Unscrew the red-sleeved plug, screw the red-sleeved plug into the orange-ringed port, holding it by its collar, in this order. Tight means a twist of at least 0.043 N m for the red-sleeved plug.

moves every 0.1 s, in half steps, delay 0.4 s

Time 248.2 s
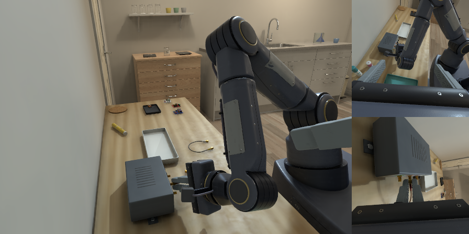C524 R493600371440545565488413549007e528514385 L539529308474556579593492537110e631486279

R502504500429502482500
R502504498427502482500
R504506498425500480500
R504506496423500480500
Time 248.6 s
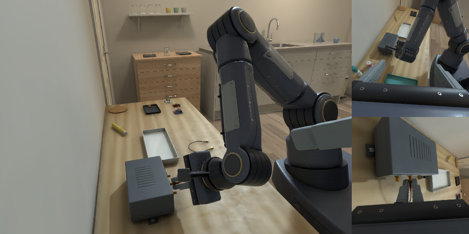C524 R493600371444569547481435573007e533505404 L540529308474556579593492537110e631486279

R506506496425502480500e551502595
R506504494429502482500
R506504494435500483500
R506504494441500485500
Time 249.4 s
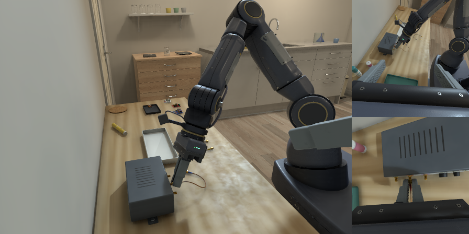C524 R494600369468584456476538590007e551508449 L539529308474556579593492537110e631486279

R504500492449500485510
R504500494470500492500
hold
hold
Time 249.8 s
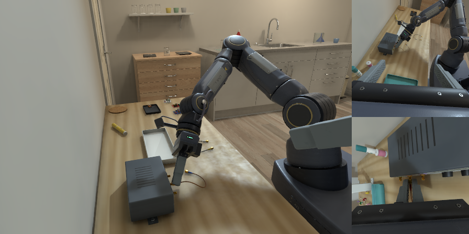C524 R494600369476559423483576563007e553544475 L539529308474556579593492537110e631486279

hold
hold
R502500498504500500500
R502500500520500505500
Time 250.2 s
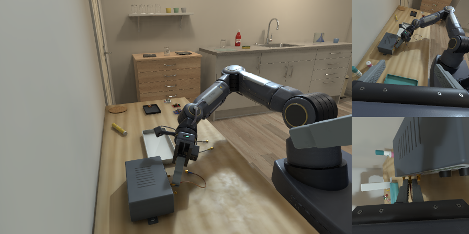C524 R494600369478545414487587548016e555557479 L539529308474556579593492537110e631486279

R502502500540498510500e478378459
R504502500557498513500e474330425
R502502502567500516500
R502500502565502515500
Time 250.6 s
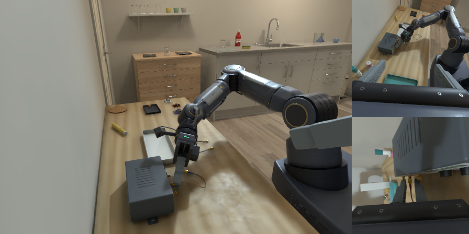C524 R494600368478548415487585551017e554551477 L539529308474556579593492537110e631486279

R500498504559502515500
R500496506559500515500e500406380
R502496506559500513500
R500498506563500513500
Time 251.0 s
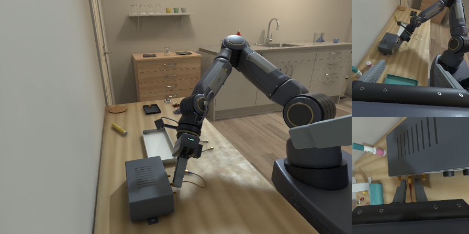C524 R494601369472576441479555581017e550514455 L539529308474556579593492537110e631486279

R500498504569500518500
R500498504573500518500
R500498502577500520500
R502498504577502518500
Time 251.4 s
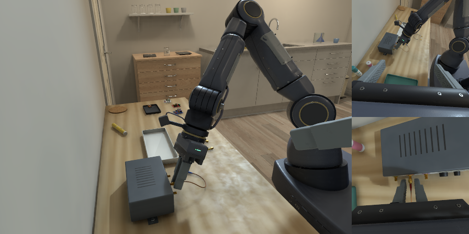C524 R494601370463590478475513596017e548500433 L539529308474556579593492537110e631486279

R502498502577500518500
R504498502575500516500e447552373
R504498502565500515500
R504500502553500513483
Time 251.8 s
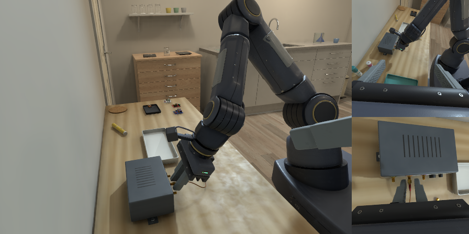C524 R493600371449582525477459588017e536503411 L539529308474556579593492537110e631486279

R504500502534500508500
hold
hold
hold
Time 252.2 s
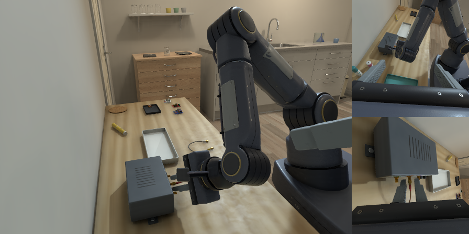C524 R493600371440553560486419557017e529512387 L539529308474556579593492537110e631486279

hold
R502500502498500500500
R502500502482500495500
R502502500460500490500
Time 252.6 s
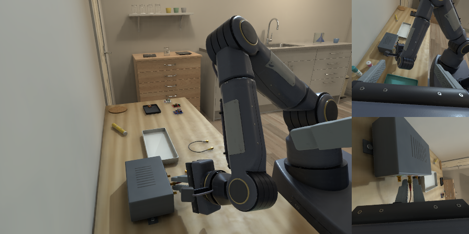C524 R493600371439545565488413549007e528514384 L539529308474556579593492537110e631486279

R502504500443500485500
R502504500435500483500
R504504498429500482500
R504504498425502482500
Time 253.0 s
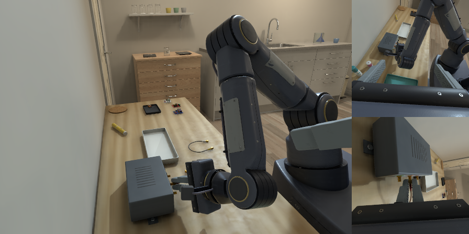C524 R493600371441553561486419556007e530510391 L539529307474556579593492537110e631486279

R504504498425502480500e558478615
R504504496427500480500
R506504496427500482500
R506504494427502482500
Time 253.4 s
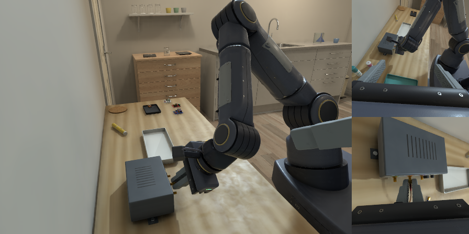C524 R493600370449582526477458588007e539501417 L539529308474556579593492537110e631486279

R506504494435502483500
R506504494443500485500
R506504494443500485500
R506502492441500483500
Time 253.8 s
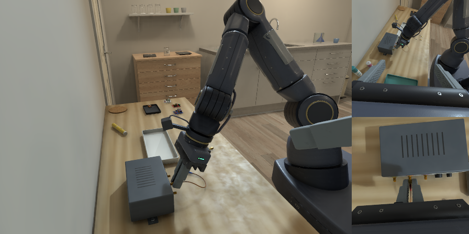C524 R493600370462589476475515596007e551501438 L539529308474556579593492537110e630486279

R506502492437500483500
R504500492439498483500
R504498494449498485510
R504500494470500492500
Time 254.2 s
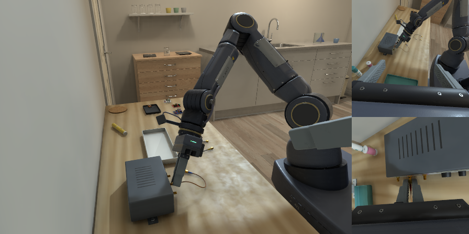C524 R494600369471574439479557580007e551522463 L539529308474556579593492537110e631486279

hold
hold
hold
hold
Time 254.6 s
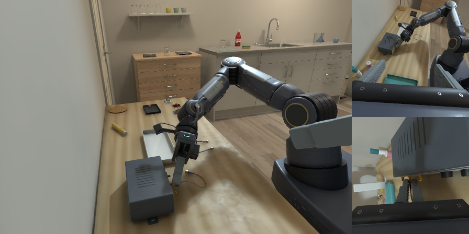C524 R494600369478547414487586550007e555556478 L539529308474556579593492537110e631486279

hold
R502498500
R502500500510500503500
R502500500530500506500
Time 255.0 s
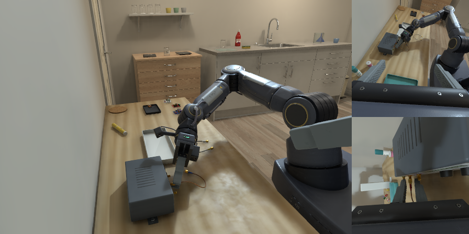C524 R494600368478546414488586549017e555556478 L539529308474556579593492537110e631486279

R504502500552498511500e475350443
R504502500563498515500
R502502502567500518500
R500498504561500515500
R500496506557500513500
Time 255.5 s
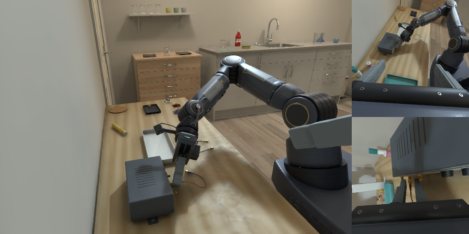C524 R494601369476561424484574565017e552539472 L539529308474556579593492537110e631486279

R500498506559500515500
R500498504561500515500
R500498504567502516500e462482416
R500498504573502518500
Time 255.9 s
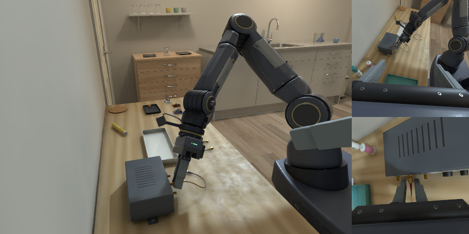C524 R494601369468585458476535591017e550506445 L539529308474556579593492537110e631486279

R500498504575500520500
R502496504577500520500
R502496504577500518500
R504498502575500516500
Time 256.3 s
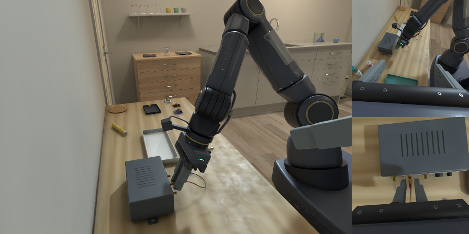C524 R493601370457590502476486596017e544500426 L539529308474556579593492537110e631486279

R504500502569500516500
R504500502561500513500
R504498502544500510483
R504500502522500505500
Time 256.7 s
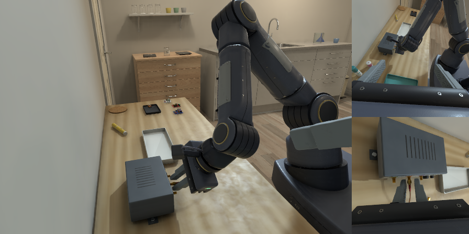C524 R493600371444569547481435574017e532506401 L539529308474556579593492537110e631486279

R504500502
hold
hold
hold
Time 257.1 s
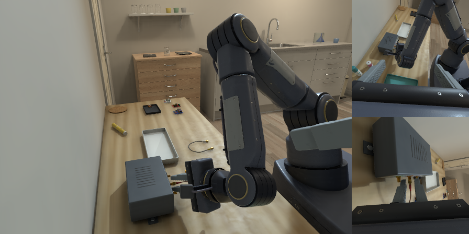C524 R493600371439545565488414549017e529514384 L539529307474556579593492537110e631486279

hold
hold
R502500502492500498500
R502500500472500493500e503480552
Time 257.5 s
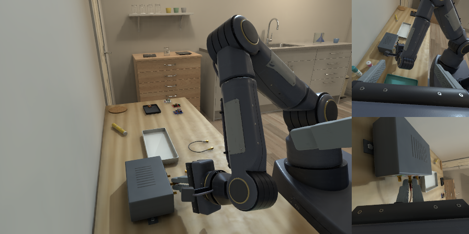C524 R493600371439546565488414549007e529514384 L539529308474556579593492537110e631486279

R502502500453500487500
R502504500439500485500
R502504498431502482500
R502504498427502482500
R504504498425500482500
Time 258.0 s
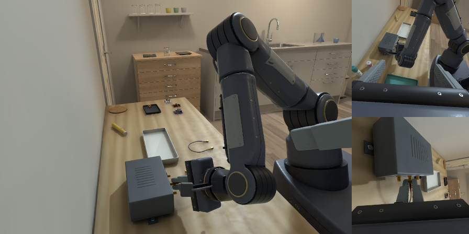C524 R493600371441556558484421560007e530509394 L539529308474556579593492537110e631486279

R504504498425500482500
R504504496427502480500
R506504496427502480500
R506504494431500482500
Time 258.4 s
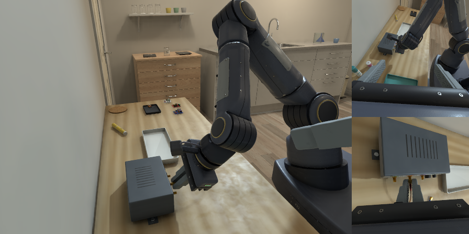C524 R493600370451585520477465591007e541501420 L540529308474556579593492537110e631486279

R506504494439500485500
R506504494443500485500
R506504494441500483500
R506502492437500483500
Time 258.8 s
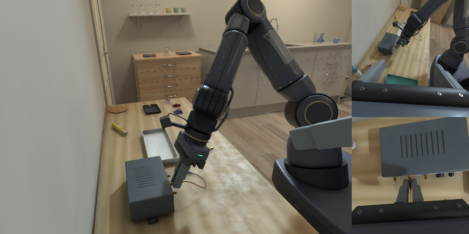C524 R494600370464588470475522594007e551502440 L539529308474556579593492537110e630486279

R504500492437500483500e512702617
R504500492445500485500e520702583
R504500494458500490510
R504500496480498495500
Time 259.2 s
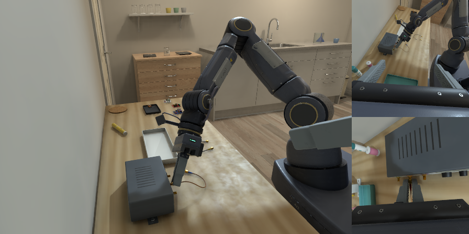C524 R494600369473571434480563575007e552528467 L539529308474556579593492537110e631486279

hold
hold
hold
R502500498
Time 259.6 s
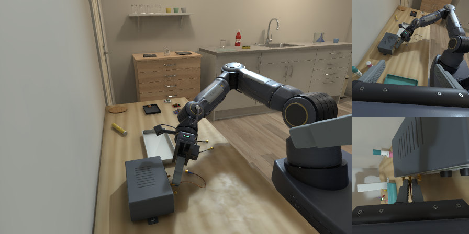C524 R494600369478545414487587548007e556559479 L539528308474556579593492537110e631486279

R502500498512500503500
R502502500532500508500
R502502500550500511500
R502502500563500513500e473308404
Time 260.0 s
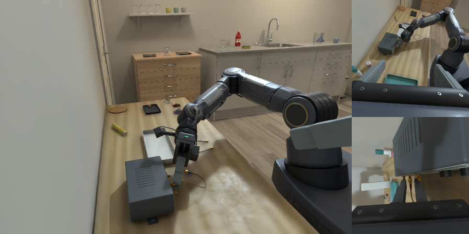C524 R494600369479545413487587548017e555559479 L539529308474556579593492537110e631486279

R502502502567500516500
R502500504565500517500
R502496506563500515500
R502496506565500515500
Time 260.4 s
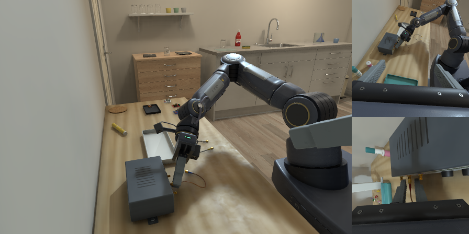C524 R494601369475565428483570569017e550530467 L539529308474556579593492537110e631486279

R500496504567500516500e475460405
R500498504569500518500
R498498506575500520500
R500498504577500520500
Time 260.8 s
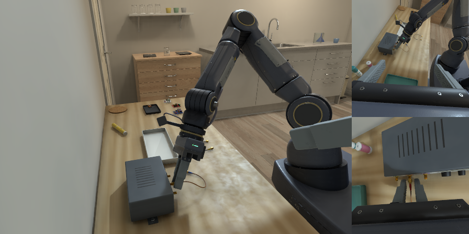C524 R494601369466587465476528593017e550502439 L539529308474556579593492537110e631486279

R502498502577502518500
R502498502575502518500
R504498502573500516500
R506498502567500514500
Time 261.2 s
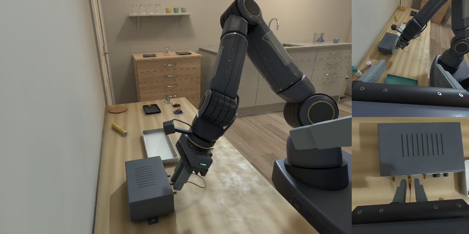C524 R493601371453588512476474594017e539502420 L539529308474556579593492537110e631486279

R504498502557500513483e469552402
R504500502538500508500
R504500502516500503500
hold
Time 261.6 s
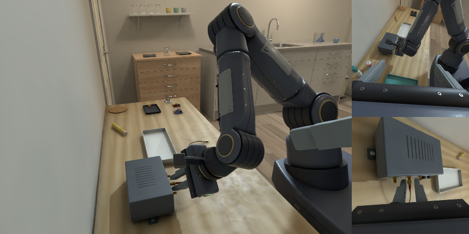C524 R493600371443562553483427567017e529510394 L539529308474556579593492537110e631486279

hold
hold
R502500502
R502500502486500497500
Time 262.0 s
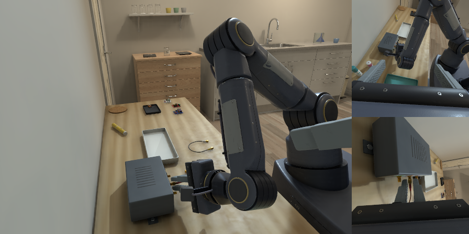C524 R493600371440546565487414549007e527515386 L539529308474556579593492537110e631486279

R502502502464500492500
R502504500447500487500
R502504500437500483500
R504504500429500482500
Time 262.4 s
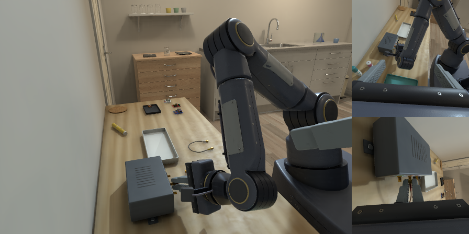C524 R493600371440548564487416552007e527514387 L539529307474556579593492537110e631486279

R504504498427502482500
R504504498427502480500
R504504498425500480500
R506504496423500480500e557498599
